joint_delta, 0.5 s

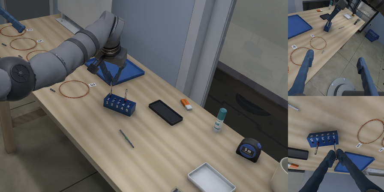R joints 73 -13 -50 33 78 -93 17, 712 113 114, 20 27 -94, -74 67 4, 4. L joints 6 122 -40 136 28 19 -121, 400 311 220, 54 -62 -57, -63 -75 21, 124. Camera 367 -788 770, 38 71 -59, 92 -38 13

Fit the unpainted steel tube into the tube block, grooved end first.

R497498498492495511492496
